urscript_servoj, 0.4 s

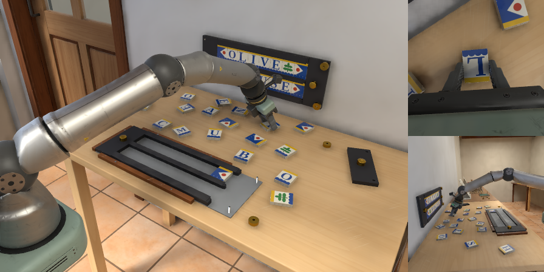R joints 23 66 24 50 -39 42 -148, 816 -213 877, 42 -21 -88, -44 -90 0, 44. Torso joints 511. Base. Camera -205 -672 1512, 69 50 -53, 59 -81 0
servoj([0.4077, 1.1584, 0.4182, 0.8748, -0.6881, 0.7379, -2.5845])
rq_move(154)
set_torso([0.511])
set_base([0.000, 0.000, 0.0000])

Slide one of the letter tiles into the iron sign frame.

servoj([0.4021, 1.0882, 0.3996, 0.9112, -0.6768, 0.7782, -2.5203])
rq_move(177)
